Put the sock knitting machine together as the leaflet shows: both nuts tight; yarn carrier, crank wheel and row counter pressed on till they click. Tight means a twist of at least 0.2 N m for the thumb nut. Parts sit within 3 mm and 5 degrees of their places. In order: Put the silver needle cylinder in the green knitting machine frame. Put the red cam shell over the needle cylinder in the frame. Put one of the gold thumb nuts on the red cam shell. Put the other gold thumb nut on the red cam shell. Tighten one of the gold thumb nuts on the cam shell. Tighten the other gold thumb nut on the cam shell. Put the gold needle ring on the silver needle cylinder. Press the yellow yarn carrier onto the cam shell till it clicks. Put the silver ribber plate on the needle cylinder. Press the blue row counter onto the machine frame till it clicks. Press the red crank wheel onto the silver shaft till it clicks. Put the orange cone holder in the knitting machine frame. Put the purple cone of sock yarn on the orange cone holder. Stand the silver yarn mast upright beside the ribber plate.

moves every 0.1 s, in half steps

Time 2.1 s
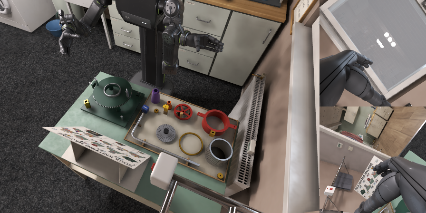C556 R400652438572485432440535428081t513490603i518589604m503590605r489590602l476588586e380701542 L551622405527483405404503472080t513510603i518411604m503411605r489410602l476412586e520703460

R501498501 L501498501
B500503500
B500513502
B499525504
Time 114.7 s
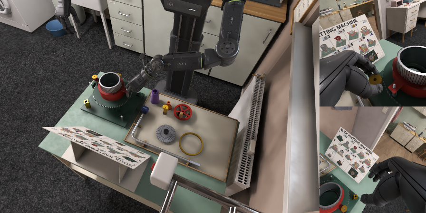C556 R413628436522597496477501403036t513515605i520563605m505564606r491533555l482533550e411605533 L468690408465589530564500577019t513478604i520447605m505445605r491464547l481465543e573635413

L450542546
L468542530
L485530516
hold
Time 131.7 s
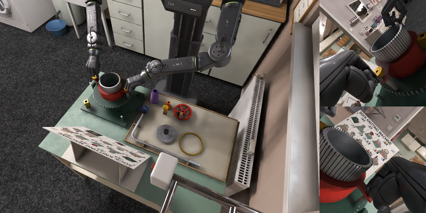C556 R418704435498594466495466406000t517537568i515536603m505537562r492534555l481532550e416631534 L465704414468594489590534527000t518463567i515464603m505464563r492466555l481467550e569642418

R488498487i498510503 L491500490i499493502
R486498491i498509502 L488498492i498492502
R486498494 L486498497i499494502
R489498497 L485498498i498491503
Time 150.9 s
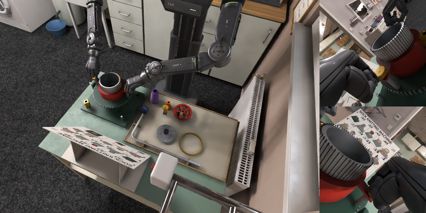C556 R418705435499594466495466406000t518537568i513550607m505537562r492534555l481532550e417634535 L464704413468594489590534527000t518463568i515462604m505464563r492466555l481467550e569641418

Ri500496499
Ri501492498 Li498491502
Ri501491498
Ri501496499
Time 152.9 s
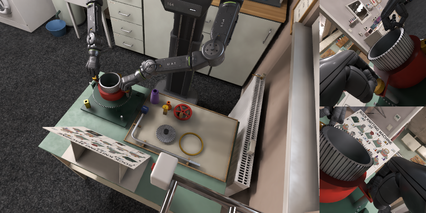C556 R418705435499594466495466406000t518537568i515540604m505537562r492534555l481532550e417634536 L458704416467594490590534527000t518463567i514456606m505464563r492466555l481467550e562642420

Ri500498499 L506498516i501505499
L509498516
L512498516i501507498
Ri500499500 L514498512
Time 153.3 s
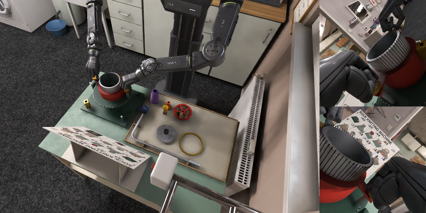C556 R418705435499594466495466406000t518537568i515539604m505537562r492534555l481532550e417634536 L458703418467594490590534527000t518463567i514455606m505464563r492466555l481467550e563643420

L517498509
L518500505i501507498
L520500501i501508497
L520498498
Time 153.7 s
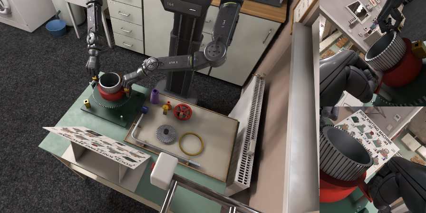C556 R418705435499594466495466406000t518537568i514540605m505537562r492534555l481532550e417634536 L460703420467594490590534527000t518463567i514455606m505464563r492466555l481467550e566643420

L520498495i501509497
Li501508497
Li502510497
hold
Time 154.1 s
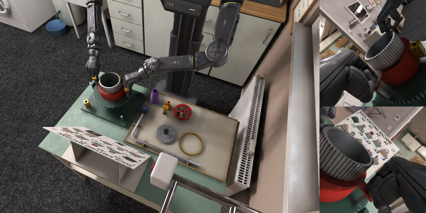C556 R418705435499594466495466406000t518537568i514541605m505537562r492534555l481532550e417634536 L461703420467594491590534526000t518463567i514453606m505464563r492466555l481467550e567644419

Ri500497499 Li502513496
Li501514495
Li501514495
Li501515495
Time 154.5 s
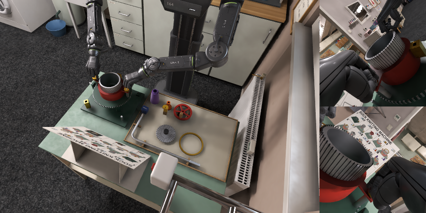C556 R418705435499594466495466406000t518537568i514540605m505537562r492534555l481532550e417634536 L462703420467594491590534526000t518463567i515455606m505464563r492466555l481467550e567643419

Li502515494
R499498499 L509500495i502513495
R503496489 L513498499
R505492482 L515496505
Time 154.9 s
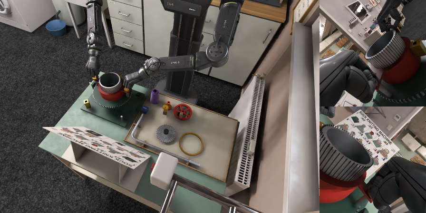C556 R418705434499594466495466406000t518537568i515539604m505537562r492534555l481532550e417634535 L462703420467594490590534527000t518464568i515466602m505464563r492466555l481467550e568644419

R508484482499500501500 L511488515i499498501e503492494
R507474490i500501500 L505476514i499495502
R507460499i500502501 L504460510i499495502
R504446502i500501500 L501446504i500498501
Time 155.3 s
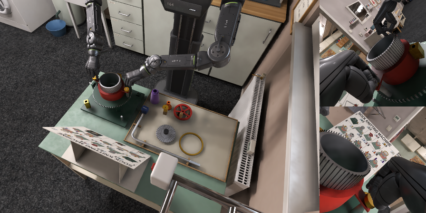C556 R419701432498594466495466406000t517537568i515538604m505537562r492534555l481532550e417632534 L463700421467594490590534527000t518463568i515461604m505464563r492466555l481467550e569642418

R501434504 L500436497i500498501
R497438506i500501500 L500438492
R497458506 L500458494
L501480499
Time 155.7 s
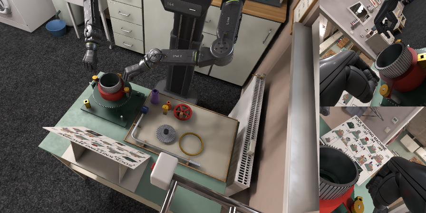C556 R418691432498594466495466406000t517537568i515538604m505537562r492534555l481532550e414625536 L463690421467594490590534527000t518463567i515460605m505464563r492466555l481467550e569635414

hold
hold
L503498500
hold
hold
R504498502
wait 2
Lt499500501i499498501
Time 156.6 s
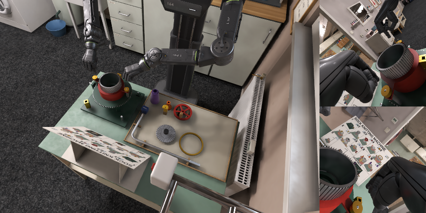C556 R418691432498594466495466406000t517537568i515538604m505537562r492534555l481532550e414624536 L463690420467594490590534527000t518463567i515460605m505464563r492466555l481467550e569635414

Lt499500510i498488503
Lt497512529i497472503
Lt496535535i499460500l501500500
Lt496545524i500464496
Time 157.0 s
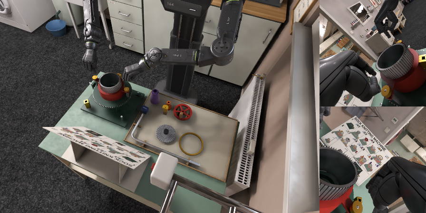C556 R418691432498594466495466406000t517537568i515538604m505537562r492534555l481532550e414624536 L463690420467594490590534527012t515474596i512435608m505464563r492466555l481467550e569635414

Lt498534508
Lt499518499
Lt500507498i500494498
hold
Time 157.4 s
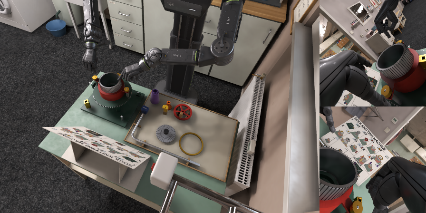C556 R418691432498594466495466406000t517537568i515538604m505537562r492534555l481532550e414624536 L463690421467594490590534527058t513510603i513414605m505464563r492466555l482468550e569635414

hold
hold
hold
Rt500500501i499503501
Rt500500511i498513503
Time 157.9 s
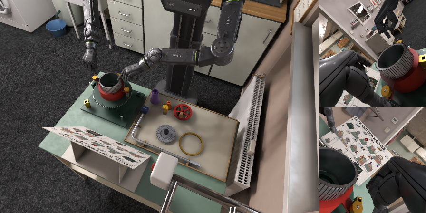C556 R418691432498594466495466406000t517537568i515538604m505537562r492534555l481532550e414624536 L463690420467594490590534527059t513510603i513413605m505464563r492466555l482468550e569635414

Rt498488529i497530504
Rt496465535i497542501
Rt496455523i500540497l501501500
Rt498466508
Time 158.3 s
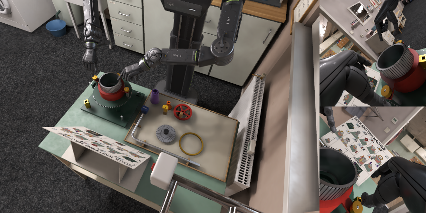C556 R418691432498594466495466406037t514508605i512578607m505537562r492534555l482532550e414624536 L463690420467594490590534527059t513510603i513413604m505464563r492466555l482468550e569635414

Rt499483499
Rt499493499
Ri500501500
hold
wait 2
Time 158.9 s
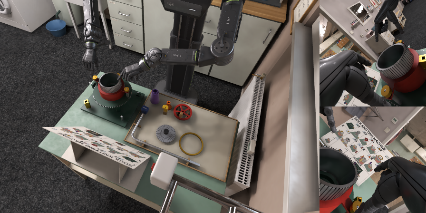C556 R418691432498594466495466406061t512490603i513589604m505537562r492534555l482533550e414624536 L463690420467594490590534527060t513510603i513413604m505464563r492466555l482468550e569635414

hold
R501504504508494500500t500509501i499496501 L500502497502492496500t500490501i500505501
R498508504516486499500t500514501i499491501 L497506494503482489500t500485501i500510501
R494510505521480499500t500515501i499486501 L496508493505474485500t500484501i500512500e462490506
